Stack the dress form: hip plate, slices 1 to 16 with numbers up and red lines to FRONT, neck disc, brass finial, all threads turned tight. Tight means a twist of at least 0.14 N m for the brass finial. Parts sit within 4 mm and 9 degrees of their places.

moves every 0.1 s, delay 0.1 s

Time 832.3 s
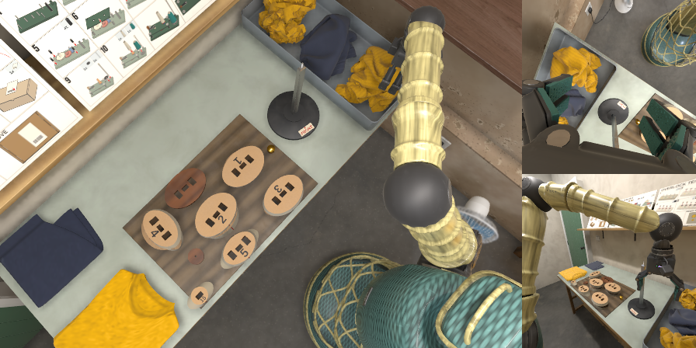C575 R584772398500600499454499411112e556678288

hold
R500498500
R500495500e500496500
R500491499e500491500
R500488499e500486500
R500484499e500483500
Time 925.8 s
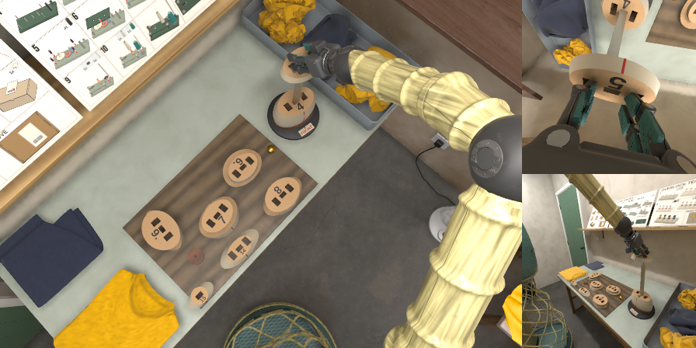C575 R514755400459574552421499439047e570630290

Re501505504
hold
hold
hold
hold
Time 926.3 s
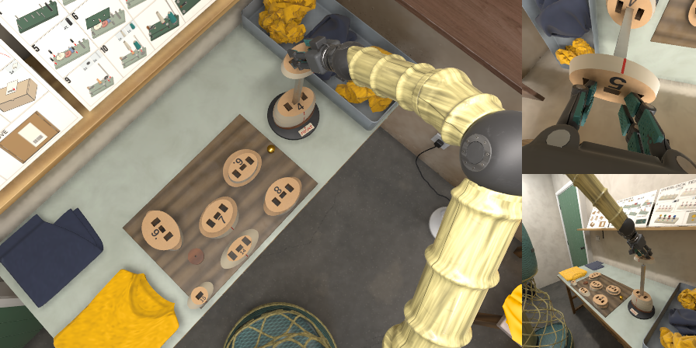C575 R515757405459574553421500439047e570632292

hold
R501499499
hold
hold
hold
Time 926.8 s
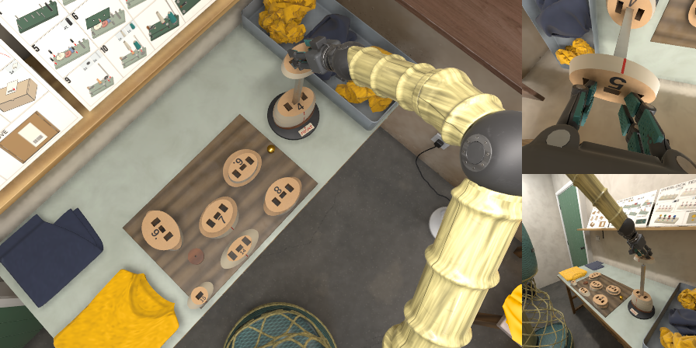C575 R515757404460574553421500439046e570632292

R499507499
R498514499
R499518500
R501518500
R500515499
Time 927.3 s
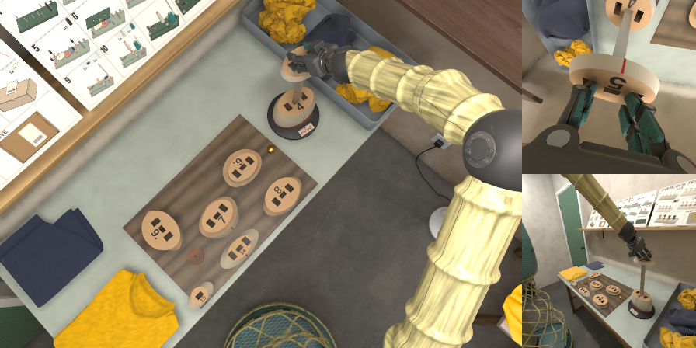C575 R515762404460574553420500439046e573636294

R500511499
R499514498
R499520499
R500531500
R500541500
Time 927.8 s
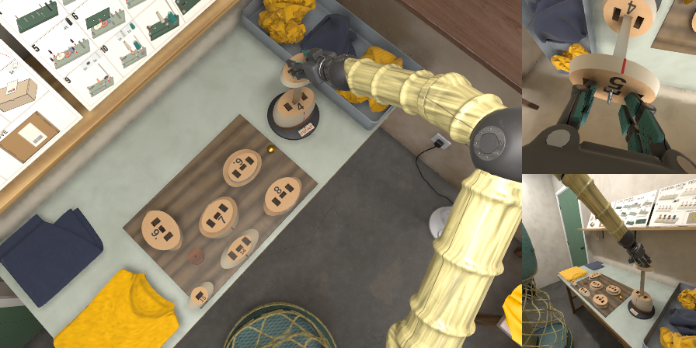C575 R514772404460574553421501439046e580644299

R499548500
R499552499500501501500
R499554498
R500553499e527560514
R501552499e523558511
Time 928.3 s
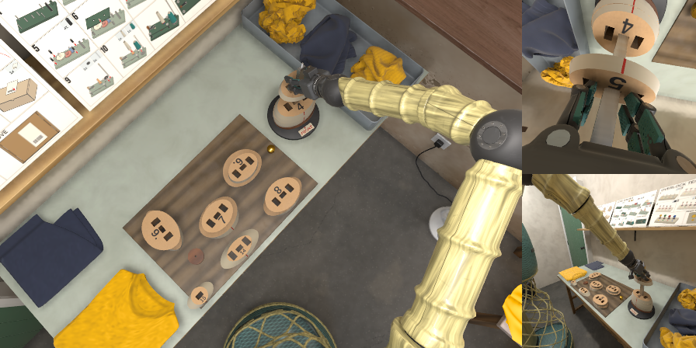C575 R514798404460575553420500440047e594670309

R501549499e517554509
R500540499e513545506
R500530498e509535504
R500519498e506523502
R499511499e504516501
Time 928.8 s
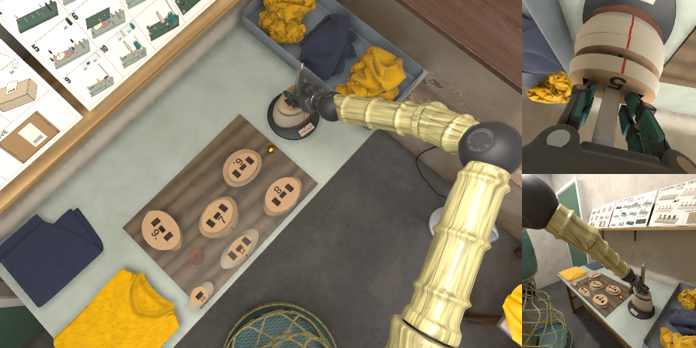C575 R514821404459575553420500440047e601695314

R499505499
R498501499500500499500
hold
hold
R500501499500500500510
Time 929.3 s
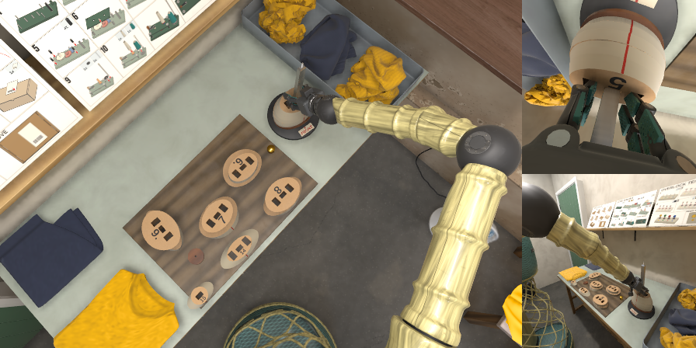C575 R514825404460574553420500440047e602699314

R500501499500500500508
hold
hold
R499499499
R501494496
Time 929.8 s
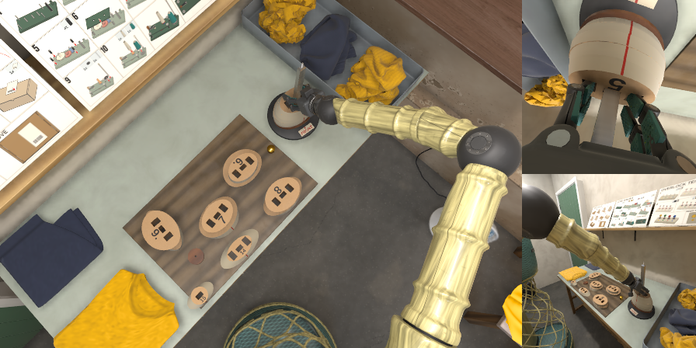C575 R514826404459574553420500440055e602700314

R505488492
R509481486
R513476481
R516469477499500499500e521471483
R518465474498499498500e521465480
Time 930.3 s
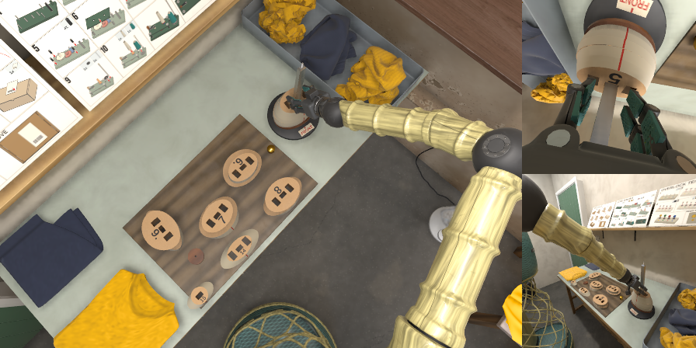C575 R517820399459574554420500440055e609693310

R500475471496499497500e498462490
R474494470492499495500e462462508
R456510469490500493500
R451518467490502492500
R461516471492511494500e447489516
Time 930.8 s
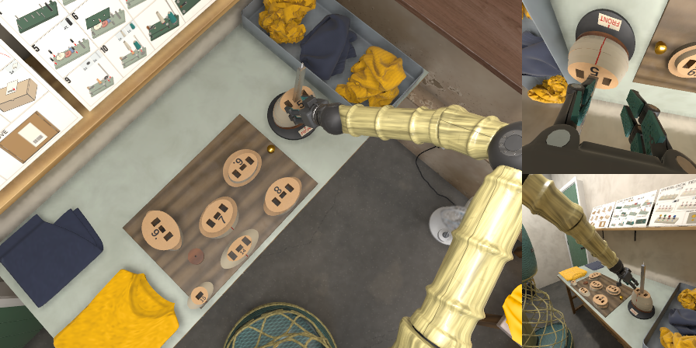C575 R513810383464581546421499439055e601676308

R475508480496522497500e472505511
R487505487498527500500e485513509
R490506492499529501500e484513509
R489505493499529500500e479512510
R488504491500529500500
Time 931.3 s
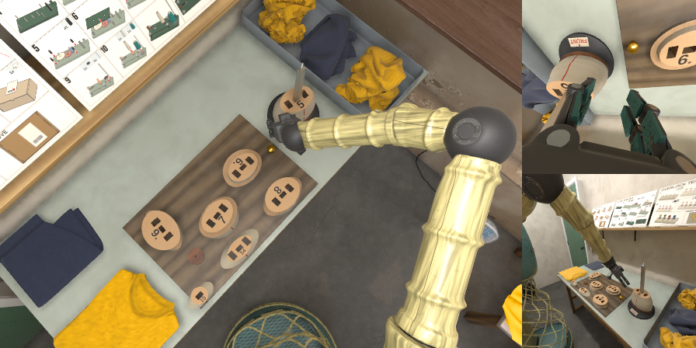C575 R501816373487587548403499474055e584678315

R489502490501529500500
R490503490501529500500
R491504492501529500500
R492505492501530500500
R491504491501530499500
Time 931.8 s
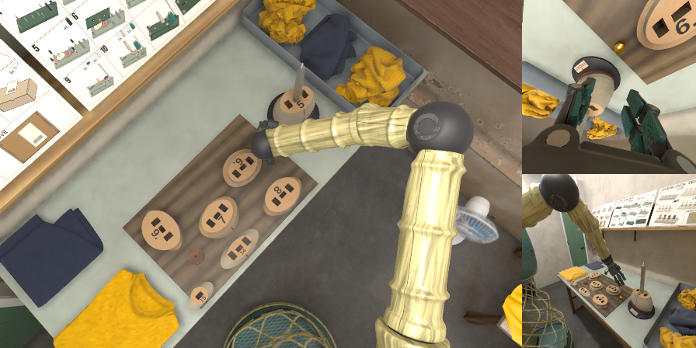C575 R496818369512586549403500524055e569682319

R489503491501529499500e469513506
R489504491501529499500
R491505491501529498500
R491504491501529498500
R491504490501529498500
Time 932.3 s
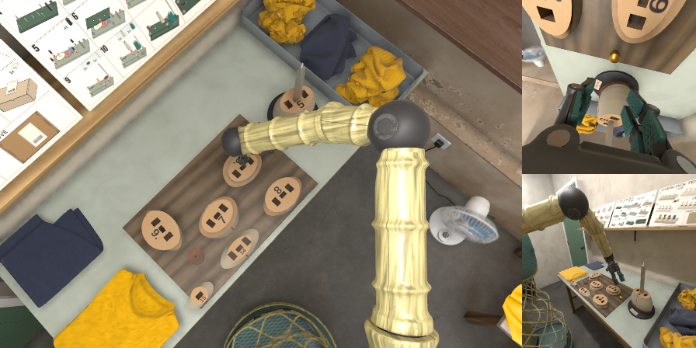C575 R490821364540585534435500576055e552689322

R491504491501529498500
R491504491501529497500
R490504491501529497500
R490504491500529497500
R491504490500529497500
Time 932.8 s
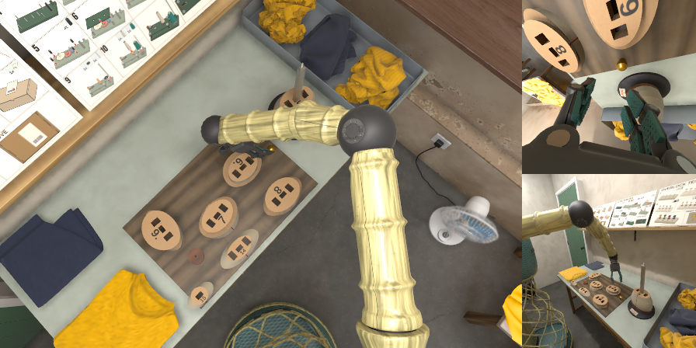C575 R485823359557582508486500599055e539697323

R491504490500528497500
R490504491499528498500
R490504491499529498500
R489506489499529497500
R487507488498529497500
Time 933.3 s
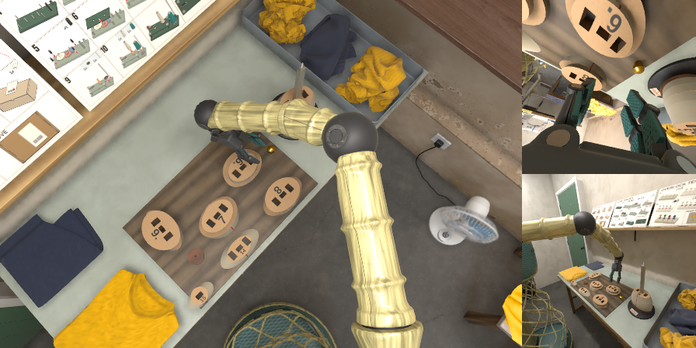C575 R480825353557579475540500592055e534708324

R484516486497521497500
R482527485497511498500
R486529488498504498500
R494523494
R498513497
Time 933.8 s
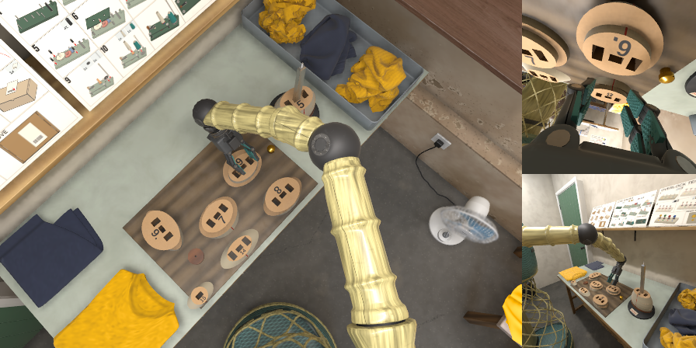C575 R472835347550574455567500574055e527721323

R500504499
R499500500
R499500500
hold
R500505500
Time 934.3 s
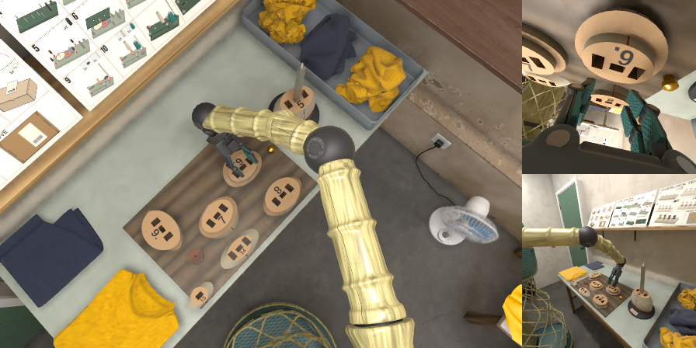C575 R471839346550574455567500574055e525724322

R498512501
R498517501
R498518501
R499517500
R499513500
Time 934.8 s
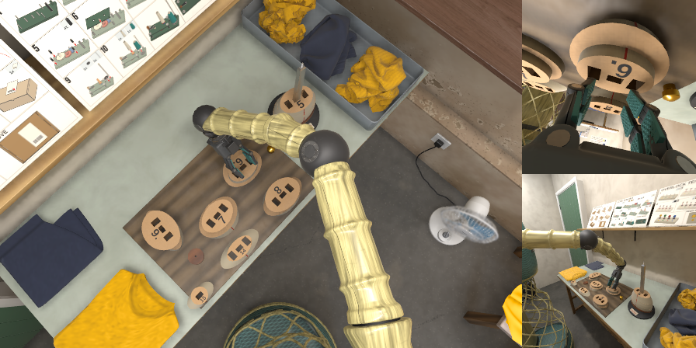C575 R470846347550574455567500574055e523729321

R500508500
hold
hold
hold
R500499500500500500460
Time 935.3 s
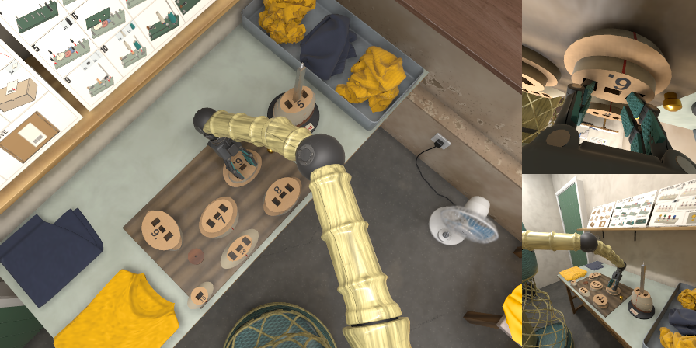C575 R470849347550574455567500574055e522732321

R500499500500500500460
R500500499500500500460
R500500499500500500490
R500500500500500500490
R499495500500500500490
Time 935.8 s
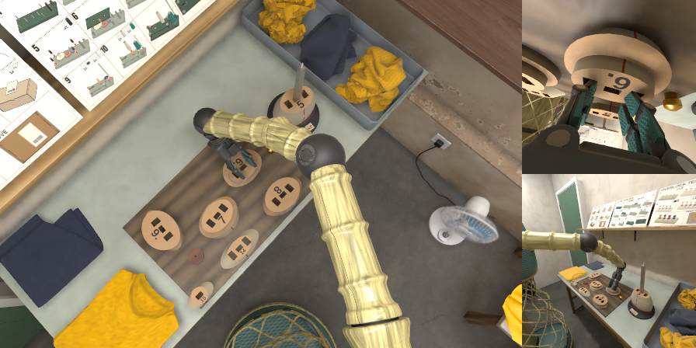C575 R470849346550574455567500574046e522732321

R499488500
R500478500
R501468499
R502457501500495500500
R506450503500488500500
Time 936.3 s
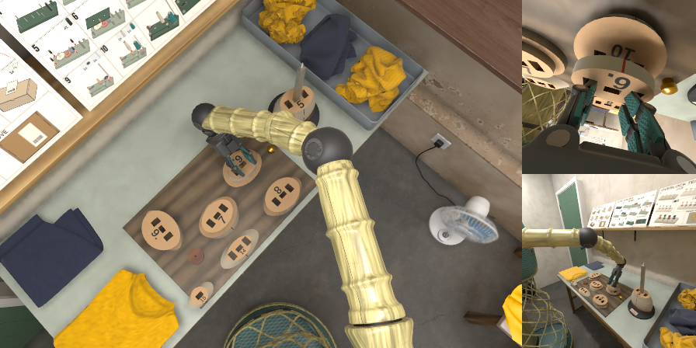C575 R471838347550575456566500575046e525725322

R510451504500482500500
R513458505500477499500
R515465506500474499500
R517469507499473499500
R518471508499473499500
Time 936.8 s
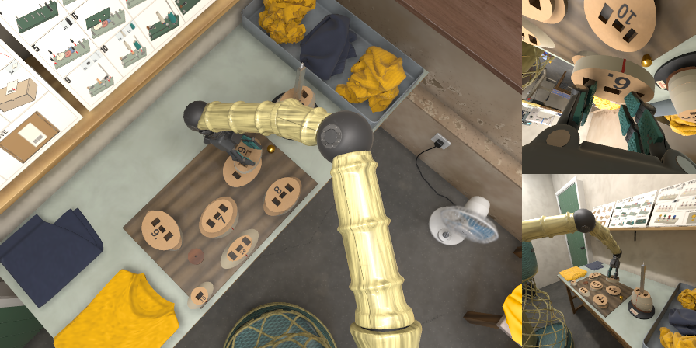C575 R476817349562575476536500593046e530703323

R518472508500473499500
R518472508500474500500
R519472508500474500500
R518472508500474499500
R518472508500474499500
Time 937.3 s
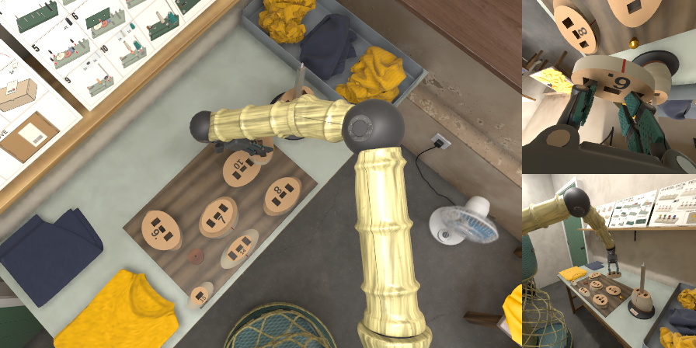C575 R487802354566575509486500599046e540685321

R518472508500474500500
R518472508500474500500
R519473508501474500500
R518473507501474500500
R517474507500474499500
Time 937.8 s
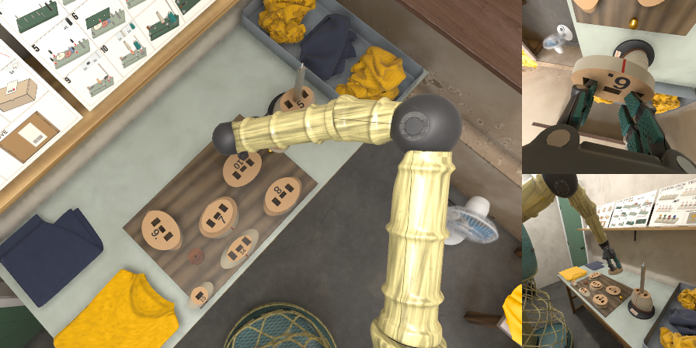C575 R498785359551575543436500577046e558668315

R517474507500474499500e549482484
R517474508500474500500
R517474508500474500500
R517475508500474500500
R515475510500474500500
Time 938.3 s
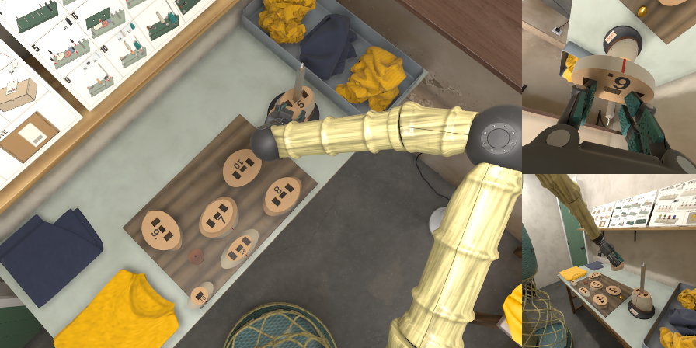C575 R507771363524575562407500536046e585658306

R514476513500474499500
R514478516500474499500e555507475
R512481520500474500500e551511477
R511483523500474501500
R508487526500473500500
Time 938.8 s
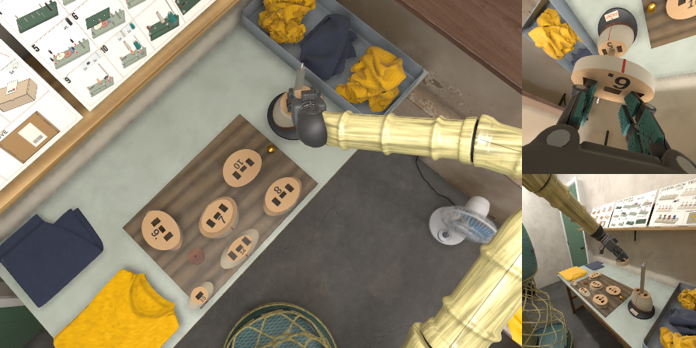C575 R514759372491575566401500487046e614659293

R504491529500473500500
R500494531500477500500
R498496532500482500500e487488502
R497498532500485500500
R497498534500489500500
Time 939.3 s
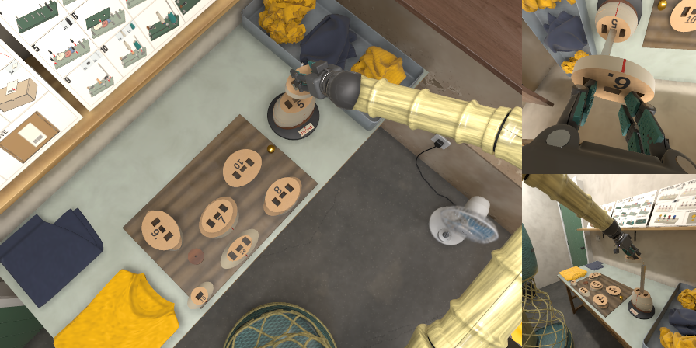C575 R515756389464575556416500446046e620658288

R497500536500494500500
R497503531
R497506521
R497504510
hold
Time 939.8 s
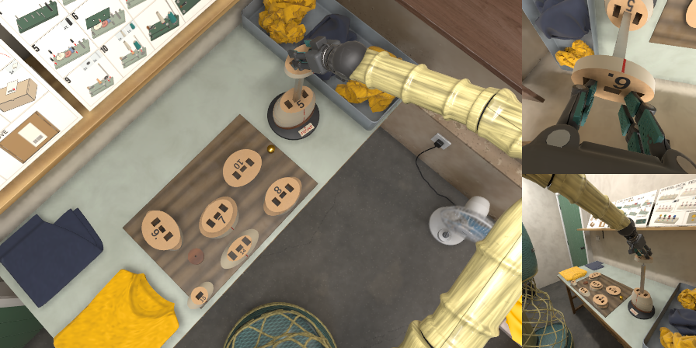C575 R514757405460575553420500440046e613662295

hold
hold
R500502500
R500508500
R499513500
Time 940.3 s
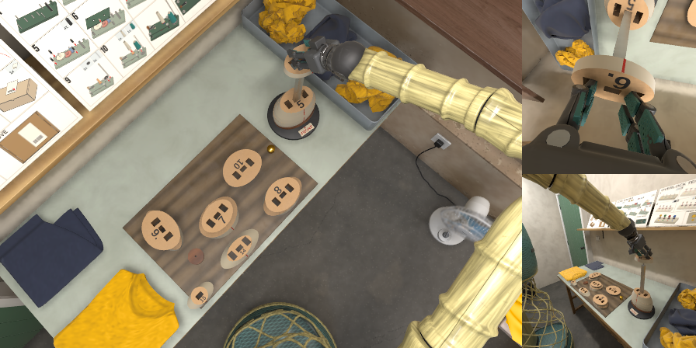C575 R514758405460575553420500440046e612662296

R499515500
R500515499
R500513499
R500511499
R499511499
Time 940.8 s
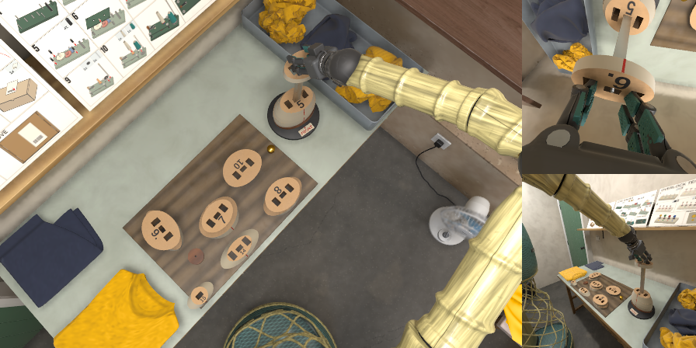C575 R514766405460575553420500440046e610664298

R498515499
R498525499e488503508
R499533500
R499542500
R499549499e498532515
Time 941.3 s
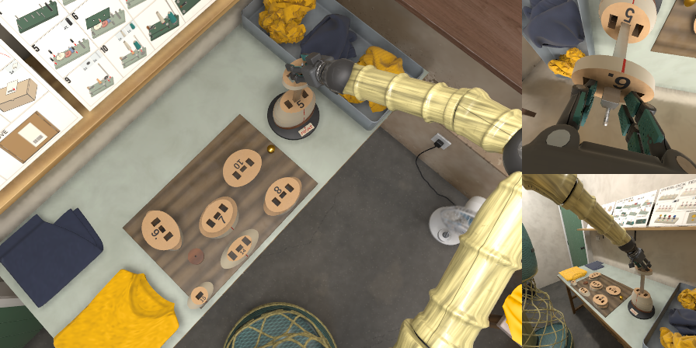C575 R514780405460575553420500440046e606666302

R499552499501500500500e507544514
R500553499e511550512
R500550499e510549510
R500546499e508546508
R500538499e507539505
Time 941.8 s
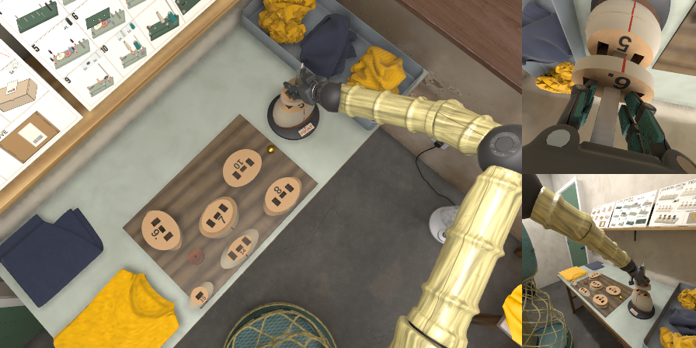C575 R513808404460575553420500440046e606688310

R500529499e505530503
R501519499e502518502
R500510500e502513501
R499503499
hold
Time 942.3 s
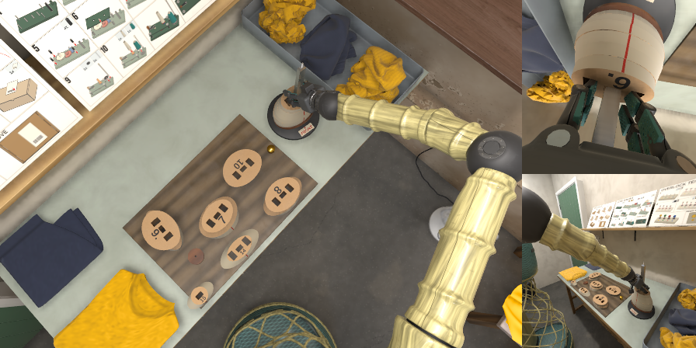C575 R513820404459574553420499440046e607701312

R499502500
hold
R499502499501500499510
R499502499501500499508
R499500500
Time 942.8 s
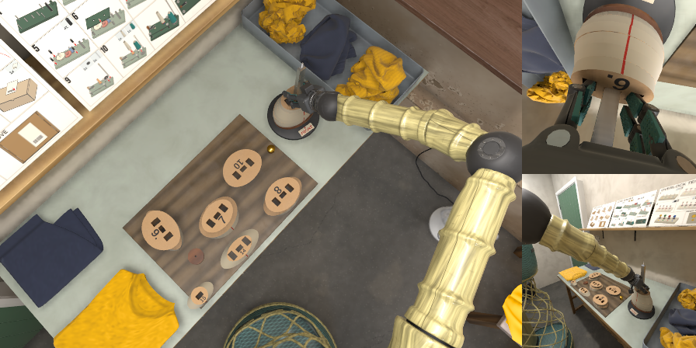C575 R513820404459574553420500440053e608702312

R499498500500500500500
R500497499
R503493496
R506489491
R509482486
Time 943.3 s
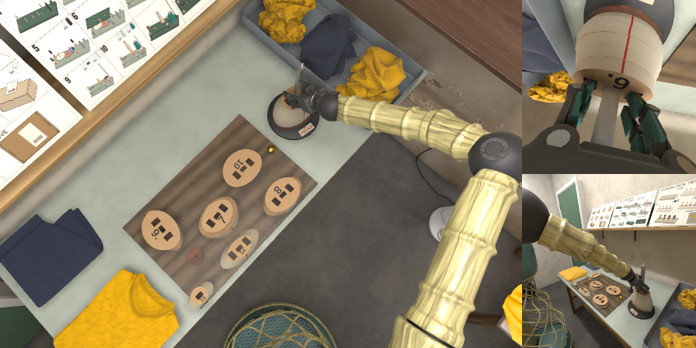C575 R514819404460574553420500440055e609701311

R512474482
R516467476e527478480
R517463471499500499500e531475475
R499476464497499498500e518482484
R475494459495499497500e498490499
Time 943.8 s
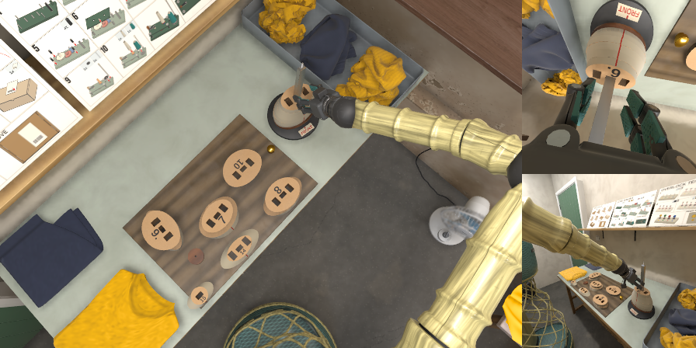C575 R521805393460575553420500440055e623692301

R460509458494499495500e481494511
R455515457493499494500e471494517
R455516454493499495500e466494519
R457515453493499495500e464495519
R459516452494497496500e464500518
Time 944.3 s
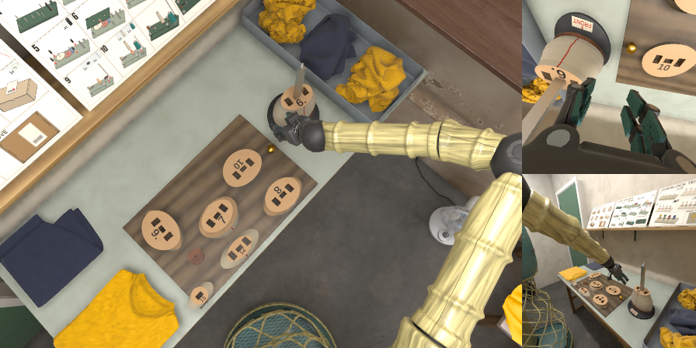C575 R501809367466584543421500438055e613689306

R458516453496495497500e468503516
R457516454499493499500e472510515
R458516453501492501500e475517514
R459515453503492503500e479525513
R459515453504492505500e482532512
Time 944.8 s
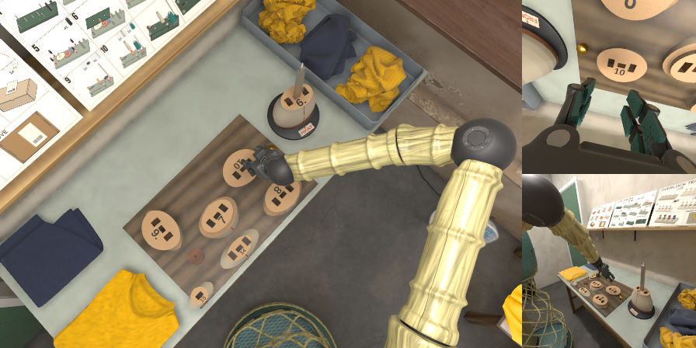C575 R479818341465586537429501430055e596693315

R459516454505492507500e482537511
R459516454506492507500e481542510
R459516454506493507500e477542510
R461516455505495507500e470541509
R468522463503498505500e471542506
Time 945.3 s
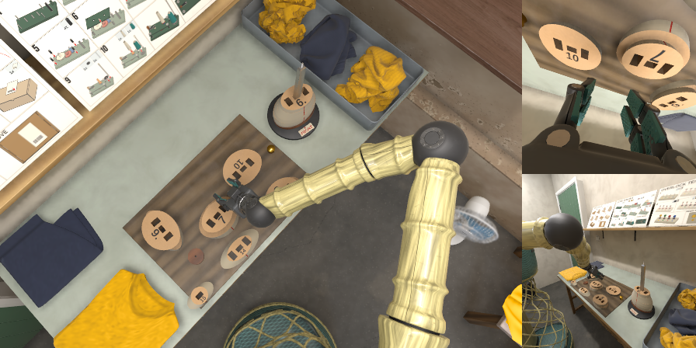C575 R457826315450578539438500421055e583713321

R478530474502500503500
R488527487
R495523494
R498512498
R500504499
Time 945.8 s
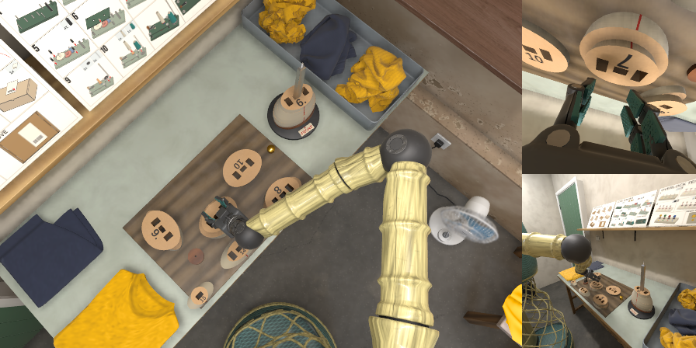C575 R448838305447575541439500421055e571730323

hold
hold
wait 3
R500500501
hold
hold
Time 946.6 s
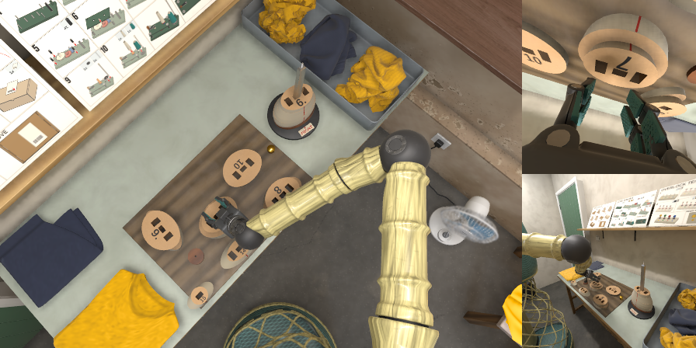C575 R448839305447575541439500421055e571730323

hold
R498507498500499500500
R496514496e495514499
R495517496500499500500
R497516498
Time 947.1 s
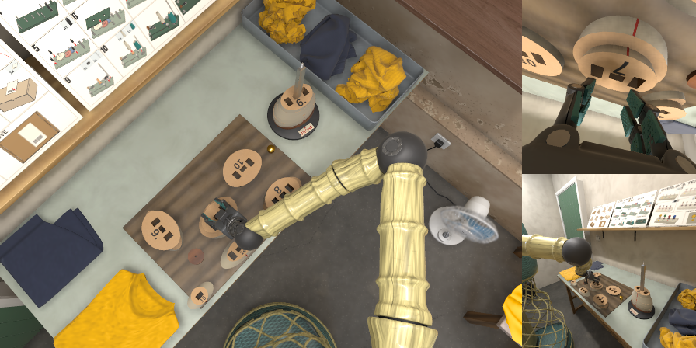C575 R447843304447575540440500420055e570733323

R499513499
R500511499
R500507499
hold
hold
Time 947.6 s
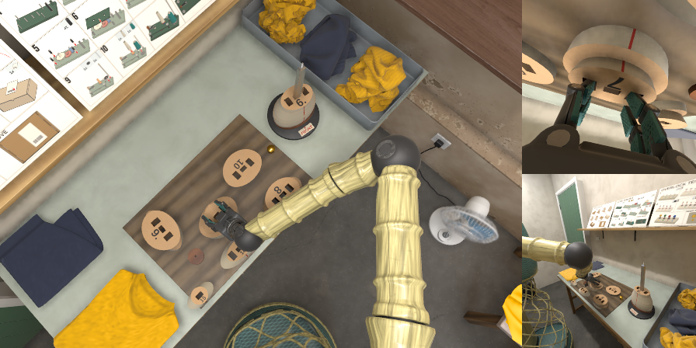C575 R447849304447575540440500420055e568738323

hold
R500499500500500500460
R500500500500500500460
R499500500500500500460
R499500500500500500490
R500497500500500500490
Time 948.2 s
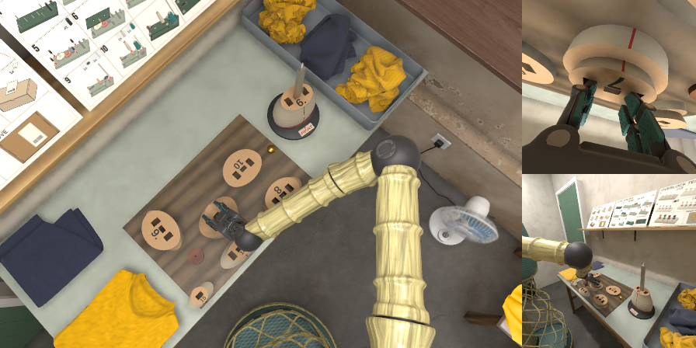C575 R447849304447575540440500420047e568738323

R500490500500500500490
R500481500e504488501
R500472499e505483501
R501461501e508471502
R504451506500499500500e515460501
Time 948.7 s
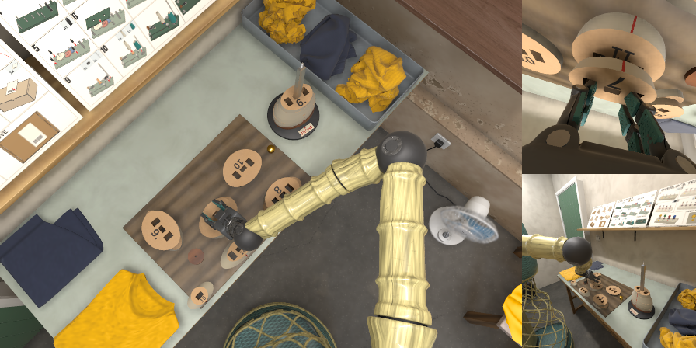C575 R447839304447575540440500420046e569732323

R510447513500498500500e524455498
R517448520500497500500e534451494
R523451527500496500500e540451489
R527456532500495499500e544452485
R528459535500495499500e542454482
